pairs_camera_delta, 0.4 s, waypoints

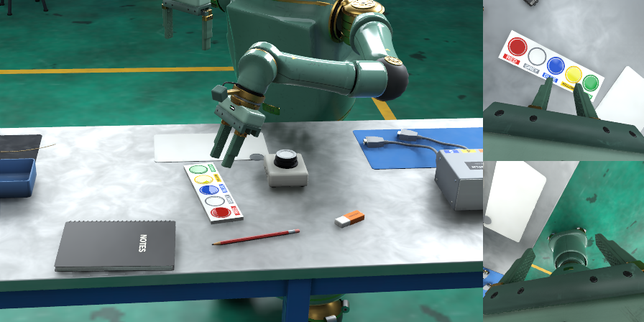R -130 -292 1922, -2 88 47, -78 -31 55, 110. L -41 -9 1677, -38 90 23, -51 -41 76, 38. Camera 839, 3 -88 -46

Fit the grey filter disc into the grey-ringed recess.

R: rotation rx=-0.1 ry=+0.0 rz=+0.1 | L: position x=+45 y=-38 z=+114 rotation rx=+0.3 ry=+3.7 rz=+1.7
